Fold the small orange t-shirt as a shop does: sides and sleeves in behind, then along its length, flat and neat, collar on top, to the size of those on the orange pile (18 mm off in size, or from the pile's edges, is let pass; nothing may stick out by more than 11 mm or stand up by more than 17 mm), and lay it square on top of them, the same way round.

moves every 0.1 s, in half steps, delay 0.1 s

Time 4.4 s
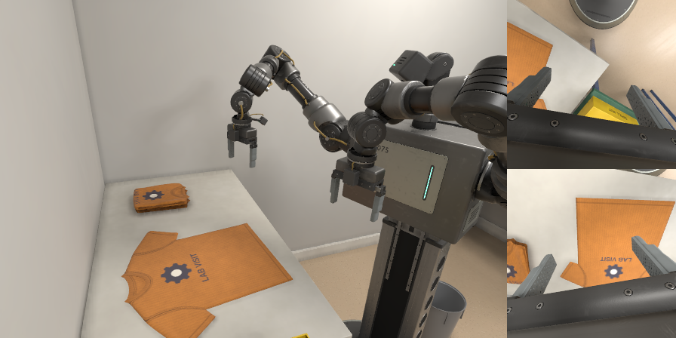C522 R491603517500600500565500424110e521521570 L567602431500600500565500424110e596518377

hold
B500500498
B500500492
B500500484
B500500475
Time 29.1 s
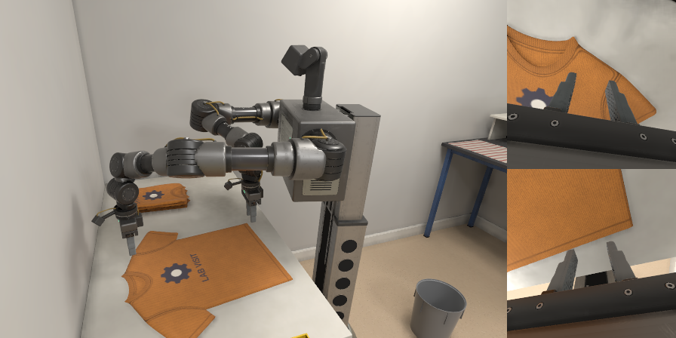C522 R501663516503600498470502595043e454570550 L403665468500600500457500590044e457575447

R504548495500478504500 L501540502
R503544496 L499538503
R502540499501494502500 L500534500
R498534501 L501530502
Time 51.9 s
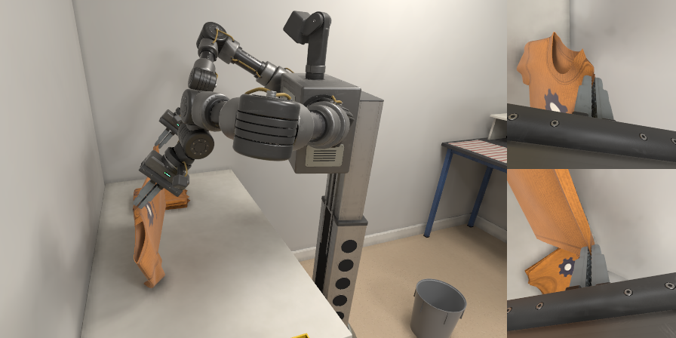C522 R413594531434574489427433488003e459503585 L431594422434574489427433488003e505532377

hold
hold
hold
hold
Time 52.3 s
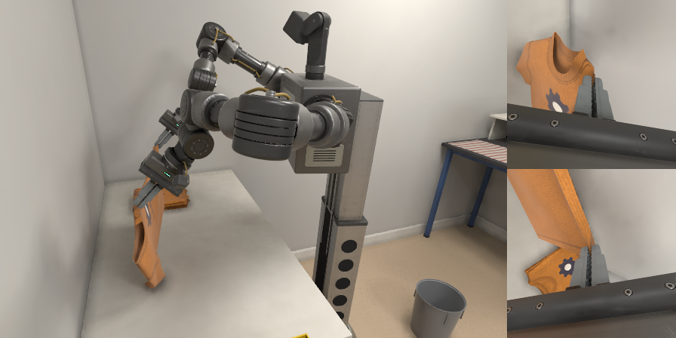C522 R412594531434574489427433488003e459503585 L431594422434574489427433488003e505531377

hold
hold
hold
hold
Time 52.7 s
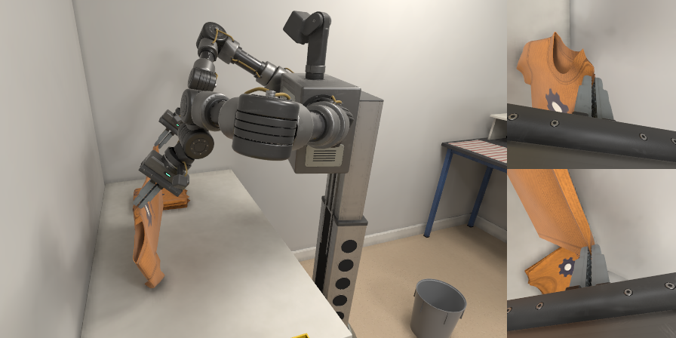C522 R412594531434574489427433488003e459503585 L430594422434574489427433488003e505531377

hold
hold
hold
hold
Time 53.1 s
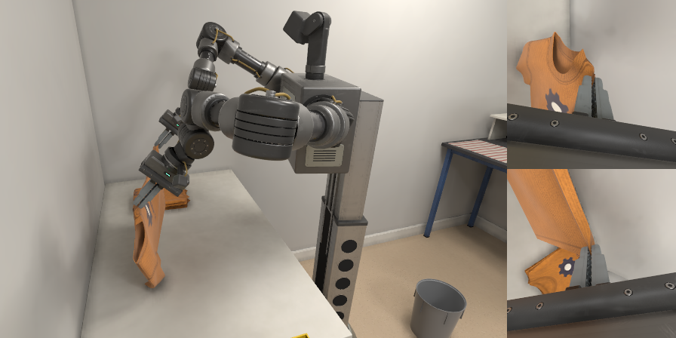C522 R412594531434574489427433488003e459503585 L430594422434574489427433488003e505531377

hold
hold
hold
R507508501501500497500 L507508501499502498500
R513516499502500495500 L513516502501502497500
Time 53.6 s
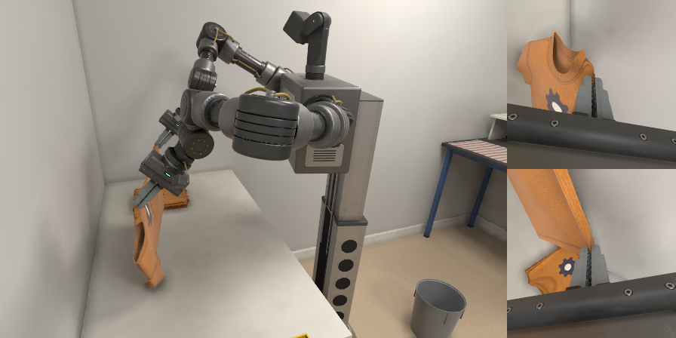C522 R412594531434574489427433488003e459503585 L430594422434574489427433488003e505531377

R519522501502500495500 L518522504502500495500
R522524502502500495500 L520524503502500495500
R523528504502500495500 L523528504502500495500
R523530504502500495500 L524530503502500495500
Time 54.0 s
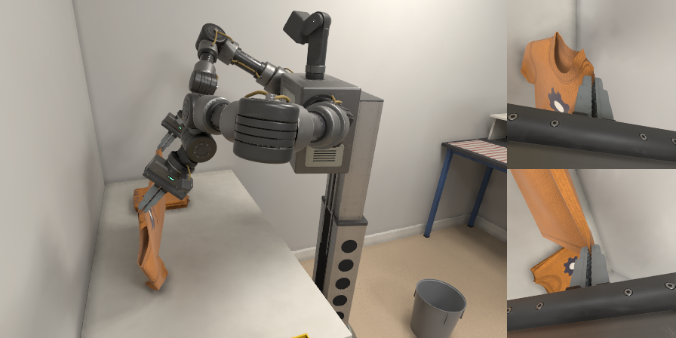C522 R415598531436576490425435487003e459504584 L433598422436576490425435488003e505533377

R525532504501500493500e495510491 L525530504501500493500
R528532505501500493500 L527532503501500493500
R531532506501500493500 L529532507501500493500
R533532507501500493500 L533532507501500493500
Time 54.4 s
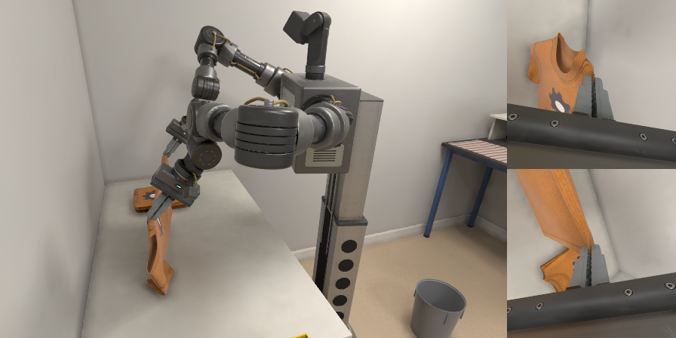C522 R420604532440579490422439487003e457506582 L438604423439579490422438488003e505535376

R536530508501500493500 L538530507502500492500e499496503
R541530507502500492500 L540530506502500492500e500486504
R542530506502500492500 L542530506502498492500
R545532507502500492500 L545532507502500492500
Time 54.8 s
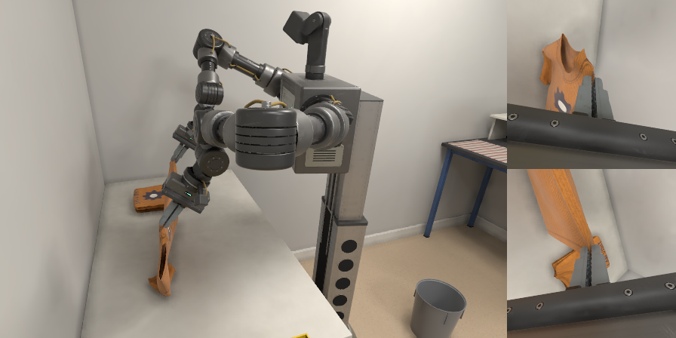C522 R427610533443582490419443487003e456509581 L445611424443582491419442487003e505535376

R543534508501500490500 L545534507501500490500
R543536508501500490500 L545538507501500490500
R543540508501500490500 L543538508501500490500
R543542508501500490500 L543542508501500490500
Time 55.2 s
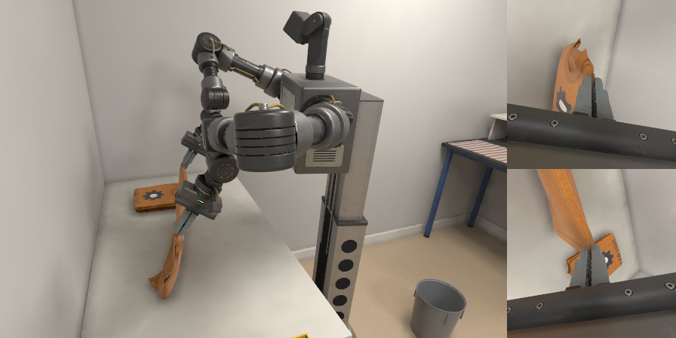C522 R436617534449585491416448486003e455513578 L454617425448585492416447487003e504537376

R545542507501500490500e494524476 L542542506501500490500
R545542507501500490500 L544544505501500490500
R545544507501500490500 L543544508501500490500e488504507
R543544508503500489500 L544544510501500490500e473468522
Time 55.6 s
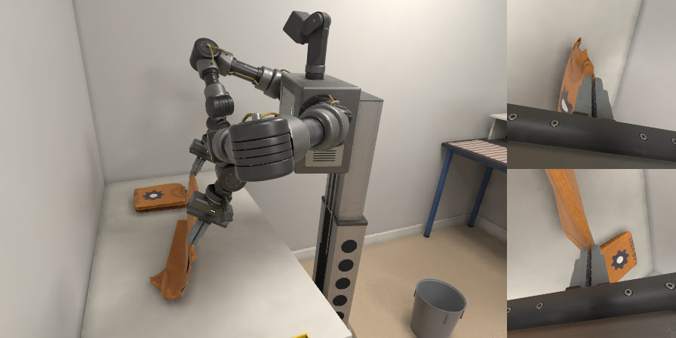C522 R444625536454588492413453486003e453518574 L462626427454588492413453486003e503541376

R543544508501500490500 L543542511501500490500e462438535
R545544512501500490500 L545544507501500490500e461444537
R547544511501500490500e490550485 L544544505502500487500
R548546508503500489500e485564497 L546546504502500487500
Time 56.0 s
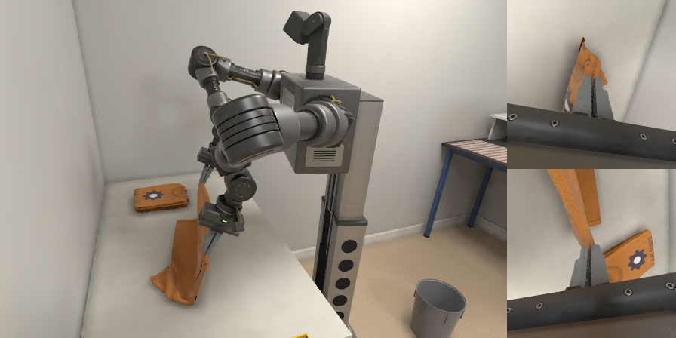C522 R453634537460591493410459485003e451525571 L471634428459591493410458486003e497533382

R546544504501500490500e488564495 L546548504503500489500
R545544507501500490500 L546548504501500490500
R544544510501500490500 L547544506501500490500
R546544509501500490500 L547540511501500490500
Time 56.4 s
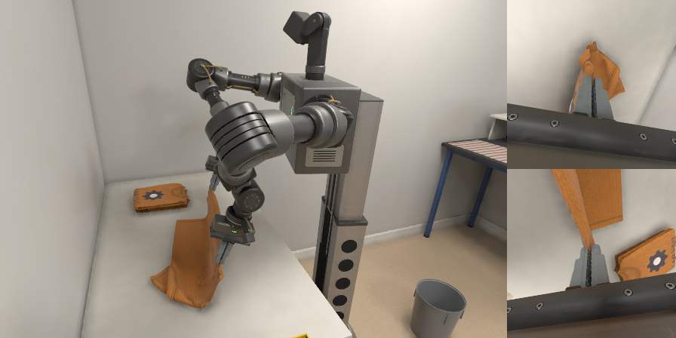C522 R462643538466594494407466485003e449536569 L480644429466594495407466485003e494540383

R546544509501500490500e495558491 L547540511501500490500e503552496
R545544507501500490500e495568503 L545542507501500490500e510558490
R542542506501500490500e496568505 L544542505501500490500e519562485
R541542507501500490500 L542542506501500490500e519562485
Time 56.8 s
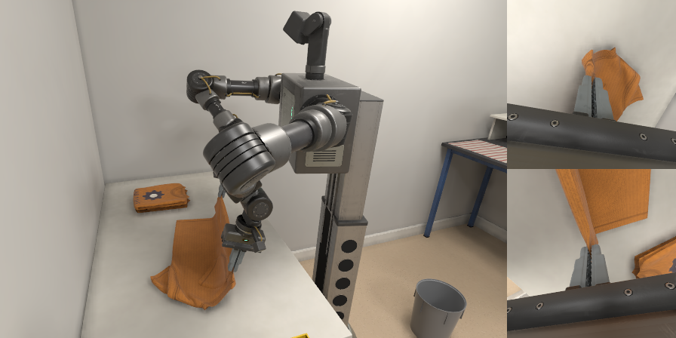C522 R471652540472596495405472484003e448547568 L489652431472596495405472485003e494549382

R541540507502500492500 L541540507502500492500e525558486
R541540507502500492500 L541538507502500492500e527556487
R540536506502500492500 L538536507502500492500e530554488
R538536507501500490500 L538536507501500490500e529554491
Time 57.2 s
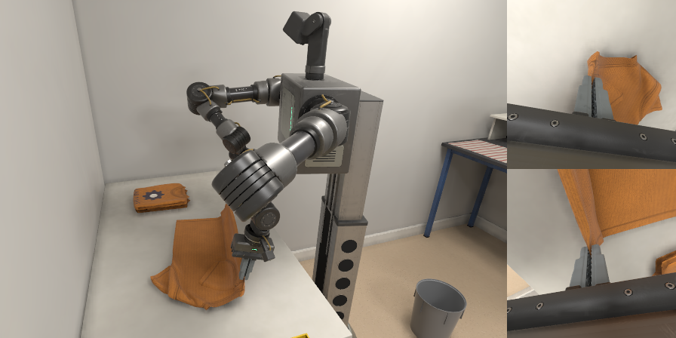C522 R479660541478597496404478484003e449558567 L497660432478597496404477485003e498561379

R536534508501500490500 L535536506501500493500e532552492
R533534507501500493500e507552512 L535534506501500493500e532548492
R532532505501500493500e508560518 L532532505501500493500
R531530506501500493500e511556519 L532530505501500493500
